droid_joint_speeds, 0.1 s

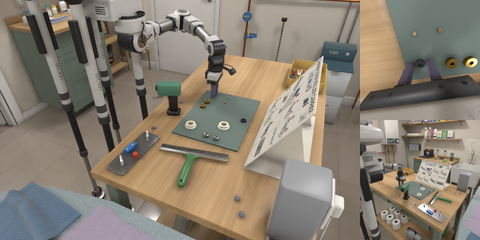R joints -87 91 97 129 94 84 131, 581 145 22, 0 1 -100, 11 -99 -1, 36. Torso joints 663. Base. Camera 964 -861 628, -41 70 -58, 88 48 -3

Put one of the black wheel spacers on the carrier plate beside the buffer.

[0.00, 0.00, 0.00, 0.00, 0.00, 0.00, 0.00, 1.00, 0.000, 0.000, 0.000, 0.00]
